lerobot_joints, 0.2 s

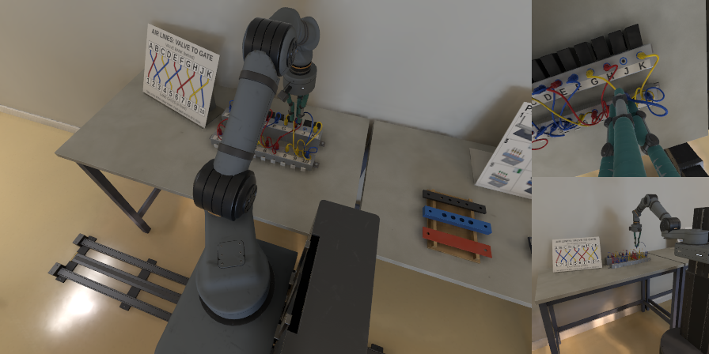R joints 63 32 45 73 -20 68 -47, 89 -609 159, -3 -7 -100, -91 -42 6, 17. Torso joints 834. Base. Camera -37 101 797, 19 -54 -82, -95 -32 0
{"j1.pos": 62.8, "j2.pos": 31.6, "j3.pos": 44.5, "j4.pos": 73.4, "j5.pos": -20.0, "j6.pos": 67.7, "j7.pos": -47.0, "grip.pos": 14, "t1.pos": 833.6, "forward.pos": 0.0, "left.pos": 0.0, "turn_left.pos": 0.0}

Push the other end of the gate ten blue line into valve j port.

{"j1.pos": 60.3, "j2.pos": 30.3, "j3.pos": 48.1, "j4.pos": 69.9, "j5.pos": -30.2, "j6.pos": 64.7, "j7.pos": -39.2, "grip.pos": 0, "t1.pos": 833.5, "forward.pos": 0.0, "left.pos": 0.0, "turn_left.pos": 0.0}
